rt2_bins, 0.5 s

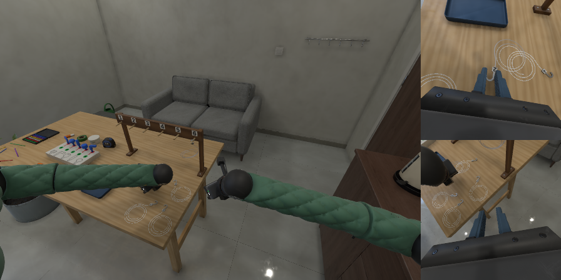R 635 165 166, 46 53 -72, 76 -65 0, 24. L 667 507 41, 20 67 -72, 96 -28 0, 18. Camera 148 29 729, 80 23 -55, 27 -96 0

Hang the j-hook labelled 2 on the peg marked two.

0 128 128 128 128 128 128 199 126 134 131 128 128 114 254
